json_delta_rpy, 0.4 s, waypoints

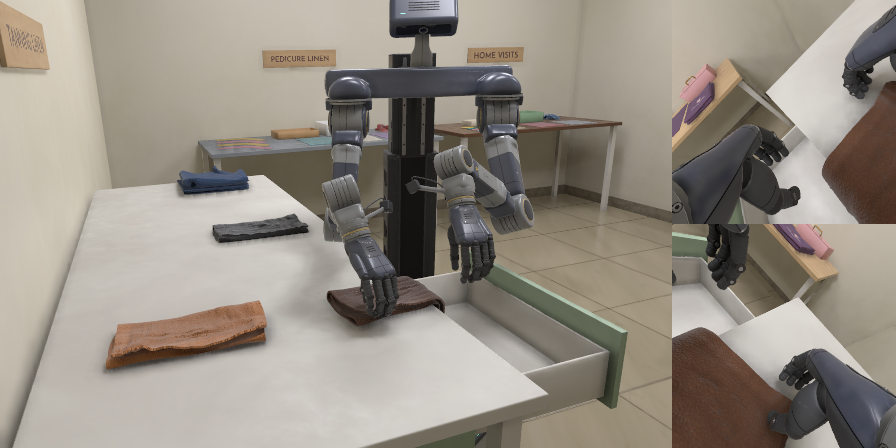R 581 -196 838, -8 -5 -100, 84 53 -9, 45, tips 15 17 124, 21 77 126, 4 77 125, -12 77 122, -28 79 110. L 522 -6 878, -9 -1 -100, -99 -14 9, 45, tips 15 -17 125, 21 -77 125, 4 -77 125, -12 -78 122, -28 -79 109. Base. Camera 1557 -313 1301, -96 4 -28, 5 100 -3

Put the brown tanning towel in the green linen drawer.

{"right": {"position": {"x": 0.1, "y": -0.1, "z": -14.3}, "grip": 0.46, "thumb": {"thumb_x": 0.1, "thumb_y": 0.3, "thumb_z": 0.0}, "index": {"index_x": 0.0, "index_y": -0.5, "index_z": 0.0}, "middle": {"middle_x": 0.0, "middle_y": 0.2, "middle_z": 0.0}, "ring": {"ring_x": 0.0, "ring_y": -0.2, "ring_z": 0.0}, "little": {"little_x": 0.1, "little_y": -0.5, "little_z": 0.0}}, "left": {"position": {"x": 0.1, "y": -0.1, "z": -0.1}, "thumb": {"thumb_x": 0.1, "thumb_y": 0.3, "thumb_z": 0.0}, "index": {"index_x": 0.0, "index_y": -0.1, "index_z": 0.0}, "middle": {"middle_x": 0.0, "middle_y": -0.4, "middle_z": 0.5}, "ring": {"ring_x": 0.0, "ring_y": 0.2, "ring_z": 0.0}, "little": {"little_x": -0.1, "little_y": 0.0, "little_z": 0.0}}, "base": {"forward": 0.0, "left": 0.1, "turn_left": 0.0}}
